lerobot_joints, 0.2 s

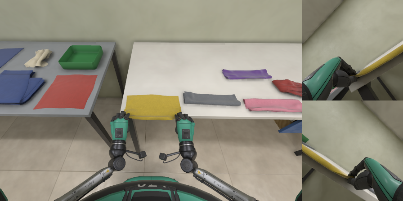R joints -5 34 -50 98 -100 -57 123, 422 -131 813, 86 1 -51, 51 0 86, 0, tips 16 38 125, 22 51 126, 9 51 126, -12 47 121, -27 49 109. L joints -7 29 -45 96 -104 -54 123, 428 123 812, 87 1 -50, -50 -1 -87, 0, tips 16 -42 125, 23 -53 126, 4 -50 125, -12 -47 122, -27 -49 109. Torso joints 310. Base. Head 0 49. Camera 104 0 1359, 61 0 -79, 0 -100 0
{"right_j1.pos": -5.0, "right_j2.pos": 34.0, "right_j3.pos": -49.6, "right_j4.pos": 98.4, "right_j5.pos": -99.7, "right_j6.pos": -56.9, "right_j7.pos": 123.2, "right_grip.pos": 0, "right_thumb_x.pos": 16.0, "right_thumb_y.pos": 38.4, "right_thumb_z.pos": 125.0, "right_index_x.pos": 21.8, "right_index_y.pos": 50.7, "right_index_z.pos": 125.8, "right_middle_x.pos": 8.6, "right_middle_y.pos": 51.3, "right_middle_z.pos": 126.2, "right_ring_x.pos": -12.3, "right_ring_y.pos": 47.2, "right_ring_z.pos": 121.5, "right_little_x.pos": -27.4, "right_little_y.pos": 48.8, "right_little_z.pos": 109.2, "left_j1.pos": -7.0, "left_j2.pos": 28.9, "left_j3.pos": -45.3, "left_j4.pos": 96.4, "left_j5.pos": -104.0, "left_j6.pos": -54.1, "left_j7.pos": 123.3, "left_grip.pos": 0, "left_thumb_x.pos": 15.8, "left_thumb_y.pos": -42.3, "left_thumb_z.pos": 125.1, "left_index_x.pos": 22.8, "left_index_y.pos": -52.5, "left_index_z.pos": 126.3, "left_middle_x.pos": 3.9, "left_middle_y.pos": -49.5, "left_middle_z.pos": 124.7, "left_ring_x.pos": -12.4, "left_ring_y.pos": -47.2, "left_ring_z.pos": 121.8, "left_little_x.pos": -27.2, "left_little_y.pos": -49.3, "left_little_z.pos": 109.0, "t1.pos": 310.0, "forward.pos": 0.0, "left.pos": 0.0, "turn_left.pos": 0.0, "pan.pos": 0.1, "tilt.pos": 48.7}

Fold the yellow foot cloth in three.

{"right_j1.pos": -6.4, "right_j2.pos": 35.0, "right_j3.pos": -47.7, "right_j4.pos": 102.7, "right_j5.pos": -94.6, "right_j6.pos": -53.8, "right_j7.pos": 118.1, "right_grip.pos": 0, "right_thumb_x.pos": 20.3, "right_thumb_y.pos": 79.0, "right_thumb_z.pos": 102.5, "right_index_x.pos": 18.1, "right_index_y.pos": 26.7, "right_index_z.pos": 113.8, "right_middle_x.pos": 4.6, "right_middle_y.pos": 38.3, "right_middle_z.pos": 119.2, "right_ring_x.pos": -12.2, "right_ring_y.pos": 47.9, "right_ring_z.pos": 121.5, "right_little_x.pos": -27.2, "right_little_y.pos": 49.3, "right_little_z.pos": 109.1, "left_j1.pos": -8.5, "left_j2.pos": 29.3, "left_j3.pos": -43.3, "left_j4.pos": 100.6, "left_j5.pos": -99.0, "left_j6.pos": -50.6, "left_j7.pos": 117.9, "left_grip.pos": 0, "left_thumb_x.pos": 20.9, "left_thumb_y.pos": -82.5, "left_thumb_z.pos": 102.0, "left_index_x.pos": 18.0, "left_index_y.pos": -27.6, "left_index_z.pos": 113.8, "left_middle_x.pos": 4.5, "left_middle_y.pos": -40.1, "left_middle_z.pos": 119.4, "left_ring_x.pos": -12.4, "left_ring_y.pos": -47.6, "left_ring_z.pos": 121.8, "left_little_x.pos": -27.2, "left_little_y.pos": -49.4, "left_little_z.pos": 109.0, "t1.pos": 310.0, "forward.pos": -0.2, "left.pos": 0.2, "turn_left.pos": 0.0, "pan.pos": 0.1, "tilt.pos": 48.7}
